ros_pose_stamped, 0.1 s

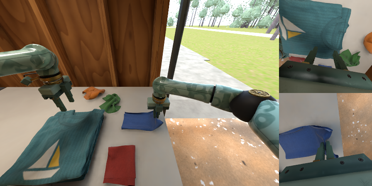R 576 -97 875, 1 1 -100, 0 -100 -1, 7. L 527 335 1010, 1 1 -100, 100 0 1, 52. Base. Head 0 36. Camera 184 0 1319, 81 0 -58, 0 -100 0
right_pose: {position: {x: 0.5760, y: -0.0972, z: 0.8755}, orientation: {x: -1.000, y: 0.001, z: -0.004, w: 0.004}}
right_gripper: {position: 0.0068}
left_pose: {position: {x: 0.5270, y: 0.3352, z: 1.0100}, orientation: {x: 0.707, y: 0.707, z: 0.004, w: 0.000}}
left_gripper: {position: 0.0519}
base: {forward: 0.0000, left: 0.0000, turn_left: 0.000}
head: {pan: -0.001, tilt: 0.620}

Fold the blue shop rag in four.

right_pose: {position: {x: 0.5759, y: -0.0877, z: 0.8858}, orientation: {x: -1.000, y: 0.001, z: -0.012, w: -0.013}}
right_gripper: {position: 0.0074}
left_pose: {position: {x: 0.5269, y: 0.3351, z: 1.0101}, orientation: {x: 0.707, y: 0.707, z: 0.004, w: 0.001}}
